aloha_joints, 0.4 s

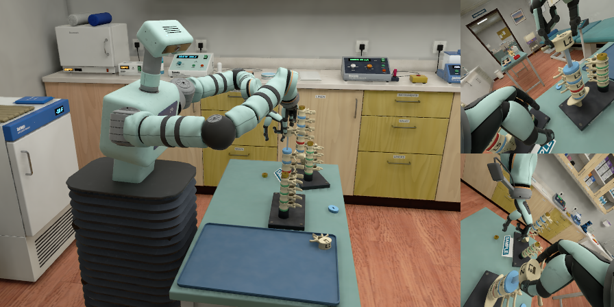R joints 99 39 -55 82 124 -86 15, 546 27 285, -3 1 -100, 27 96 0, 23, tips 14 15 105, 13 63 105, 5 38 53. L joints 79 76 -55 132 87 -84 108, 485 151 205, 0 -26 -97, -100 0 0, 27, tips 12 -12 104, 13 -67 105, 6 -36 62. Torso joints 180. Base. Camera 665 -1331 724, -21 91 -36, 97 22 -1
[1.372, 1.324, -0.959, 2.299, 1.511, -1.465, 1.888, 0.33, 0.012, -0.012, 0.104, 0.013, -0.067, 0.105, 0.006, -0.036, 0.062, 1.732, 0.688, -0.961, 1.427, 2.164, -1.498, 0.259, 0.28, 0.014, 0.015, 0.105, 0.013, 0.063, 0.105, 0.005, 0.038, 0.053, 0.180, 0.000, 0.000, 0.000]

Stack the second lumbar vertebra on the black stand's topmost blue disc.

[1.371, 1.324, -0.959, 2.299, 1.511, -1.465, 1.888, 0.34, 0.013, -0.012, 0.104, 0.013, -0.067, 0.105, 0.006, -0.036, 0.061, 1.723, 0.686, -0.962, 1.427, 2.156, -1.493, 0.253, 0.09, 0.015, 0.033, 0.100, 0.015, 0.044, 0.101, 0.005, 0.038, 0.053, 0.180, 0.000, 0.000, 0.000]
